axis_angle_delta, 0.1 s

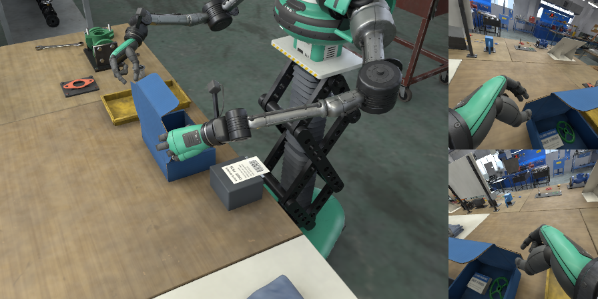R 582 -150 200, 1 77 -64, 100 -1 0, 11, tips 15 28 124, 15 66 125, 7 44 75, -10 40 66, -22 39 60. L 583 204 199, 0 -76 -65, -100 0 -1, 24, tips 15 -26 124, 24 -64 125, 6 -66 125, -10 -41 66, -21 -39 59. Base. Camera 884 1063 893, -36 -69 -63, -89 46 0

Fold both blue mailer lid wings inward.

right position: -0.2 1.5 -1.3; rotation: -0.10 -0.99 -0.05 0.5; gripper: 0.7; thumb: 0.0 0.3 0.0; index: 0.0 -0.4 0.0; middle: 0.0 0.0 0.0; ring: 0.0 0.0 0.0; little: 0.0 0.0 0.0
left position: 0.1 -1.6 -1.1; rotation: 0.54 0.84 0.00 0.2; gripper: 1.7; thumb: 0.0 -0.2 0.0; index: 0.0 0.5 0.0; middle: 0.0 0.5 0.0; little: -0.1 0.0 -0.1
